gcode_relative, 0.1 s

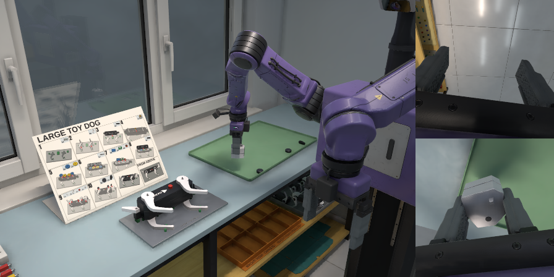R 136 -528 822, -1 -1 -100, -75 -66 1, 48. L 492 151 1017, 0 0 -100, 0 100 0, 94. Base. Camera 1026 476 1461, -54 -73 -41, -80 60 -1

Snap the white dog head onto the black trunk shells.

T1 G91 G1 X29.6 Y2.0 Z6.0 A-0.2 B0.1 C6.0 S38.3
